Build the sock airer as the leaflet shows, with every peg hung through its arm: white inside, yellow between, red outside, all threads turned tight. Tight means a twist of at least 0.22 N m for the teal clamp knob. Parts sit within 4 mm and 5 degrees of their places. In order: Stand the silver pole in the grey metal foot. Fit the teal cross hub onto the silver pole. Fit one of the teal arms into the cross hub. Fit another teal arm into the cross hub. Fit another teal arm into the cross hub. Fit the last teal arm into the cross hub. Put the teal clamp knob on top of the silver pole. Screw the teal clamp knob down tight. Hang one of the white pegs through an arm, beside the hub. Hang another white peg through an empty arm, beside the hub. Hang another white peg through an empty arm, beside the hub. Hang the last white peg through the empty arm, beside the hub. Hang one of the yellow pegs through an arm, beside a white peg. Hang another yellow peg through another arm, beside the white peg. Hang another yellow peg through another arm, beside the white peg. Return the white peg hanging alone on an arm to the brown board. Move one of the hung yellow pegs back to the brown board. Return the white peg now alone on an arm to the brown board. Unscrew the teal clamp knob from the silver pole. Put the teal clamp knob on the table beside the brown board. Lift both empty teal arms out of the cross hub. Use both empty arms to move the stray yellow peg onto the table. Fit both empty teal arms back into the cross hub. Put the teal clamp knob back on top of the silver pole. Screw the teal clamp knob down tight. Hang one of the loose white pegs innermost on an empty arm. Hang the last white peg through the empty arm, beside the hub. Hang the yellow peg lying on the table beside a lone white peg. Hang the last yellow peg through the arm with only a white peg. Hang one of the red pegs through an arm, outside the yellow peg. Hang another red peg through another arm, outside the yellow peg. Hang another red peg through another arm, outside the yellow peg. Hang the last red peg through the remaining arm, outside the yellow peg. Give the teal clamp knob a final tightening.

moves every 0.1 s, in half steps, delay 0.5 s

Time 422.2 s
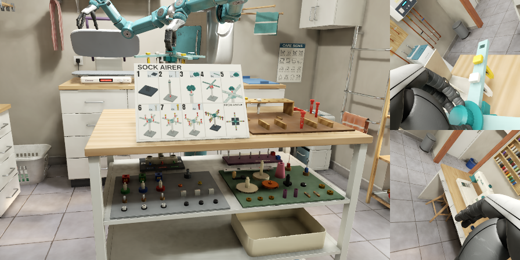C516 R335477729500600500441500419096t515488623i521606624m504606625e385477786 L470504616499600500533500594025t515473624i523434625m506433625e545442610

L608482442500492500500e622508524
L610504441500492500500
L608526442502492499500
L604542443501492497500
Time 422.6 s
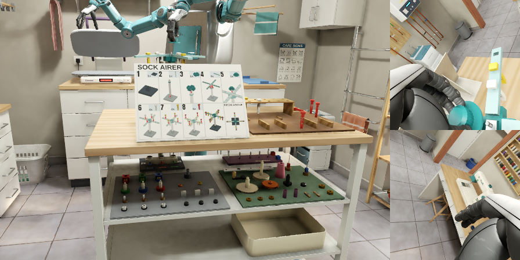C516 R334477729500600500441500419096t515488623i521606624m504606625e385477786 L475491613499600500532501595025t514473624i524434625m506433625e550438611

L594566449501492497500
L579586457500492500500
L560604467500494500500
L542614477499496498500
